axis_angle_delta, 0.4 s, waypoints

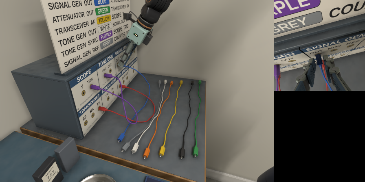R 710 -25 182, 50 15 -85, 31 -95 1, 23. Camera 235 477 440, 54 -67 -51, -79 -62 -3

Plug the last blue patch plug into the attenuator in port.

position: -3.8 1.4 5.4; rotation: 0.00 -0.01 1.00 10.0
